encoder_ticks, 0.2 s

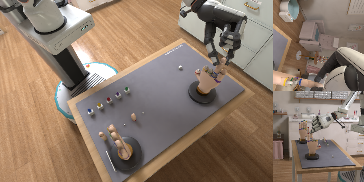R joints -26 47 77 -102 38 38, 870 199 958, 47 -65 -59, 83 56 4, 4, tips 21 48 177, 22 83 178, 9 64 89, -14 61 79, -31 59 72. Torso joints 518. Base. Camera 885 -257 1373, -38 37 -85, 79 61 -8
1756,2579,2925,885,2485,2475,4,21,48,177,22,83,178,9,64,89,-14,61,79,-31,59,72,518,0,0,2048

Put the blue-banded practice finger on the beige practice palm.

1756,2582,2927,876,2484,2485,0,24,68,171,25,64,172,9,64,89,-14,61,79,-30,59,72,518,0,0,2048
